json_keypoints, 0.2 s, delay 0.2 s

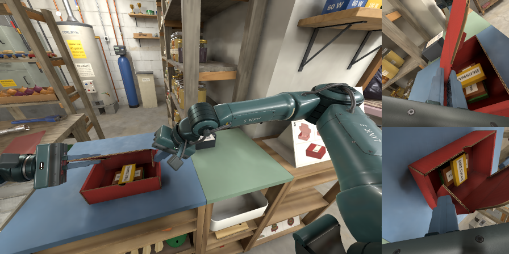R 430 -33 114, 39 53 -76, 8 80 60, 0. L 480 148 122, 8 -98 -20, -63 10 -77, 7. Base. Camera 114 -31 406, 81 -29 -51, -34 -94 0
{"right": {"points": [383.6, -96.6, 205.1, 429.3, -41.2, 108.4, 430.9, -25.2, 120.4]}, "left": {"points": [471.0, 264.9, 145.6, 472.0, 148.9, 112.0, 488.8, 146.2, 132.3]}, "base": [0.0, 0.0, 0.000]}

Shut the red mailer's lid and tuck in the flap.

{"right": {"points": [365.8, -70.3, 293.4, 409.5, -43.2, 184.5, 411.5, -24.5, 191.8]}, "left": {"points": [470.7, 263.8, 145.5, 473.4, 147.8, 113.1, 487.0, 145.5, 129.5]}, "base": [0.0, 0.1, 0.000]}
